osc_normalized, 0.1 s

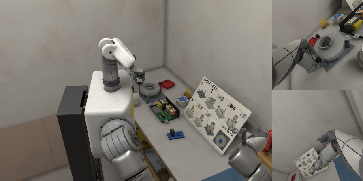R 578 -105 436, -7 97 -24, 99 4 -12, 104, tips 9 -10 133, 25 112 135, 7 113 135, -11 113 131. L 181 828 90, 0 0 -100, -98 -20 0, 9, tips 16 -33 133, 16 -69 135, 7 -49 68, -11 -47 61. Base. Camera 145 -897 1165, 0 83 -55, 100 -3 -4

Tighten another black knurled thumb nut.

[0.000, 0.000, 0.000, 0.000, 0.000, 0.000, -1.00, 0.000, 0.000, 0.000, 0.000, 0.000, 0.000, 0.000, 0.000, 0.000, 0.000, 0.000, 0.000, 0.001, 0.002, 0.001, 0.002, 0.000, -0.120, 1.00, 0.000, 0.000, 0.000, 0.000, 0.000, 0.000, 0.000, 0.000, 0.000, 0.000, 0.000, 0.000, 0.000, 0.000, 0.000]
